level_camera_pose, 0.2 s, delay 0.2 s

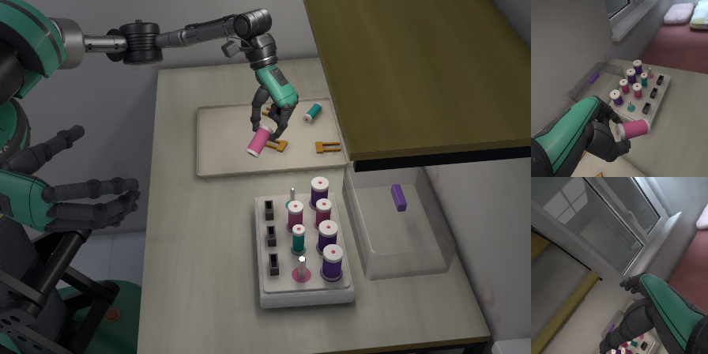R -206 440 465, 72 16 67, 67 10 -74, 96, tips 15 -12 123, 21 106 124, 4 106 125, -13 107 122, -28 104 102. L -19 759 882, -29 94 -19, -83 -15 54, 16, tips 15 -24 124, 15 -65 125, 7 -45 63, -10 -42 56, -22 -41 51. Base. Camera 946, -2 71 70, 100 3 0
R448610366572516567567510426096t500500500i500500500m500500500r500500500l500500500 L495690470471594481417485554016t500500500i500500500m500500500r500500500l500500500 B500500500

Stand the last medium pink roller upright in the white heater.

L501687445493599509428488569001t501488497i501511497m500500501l501501501
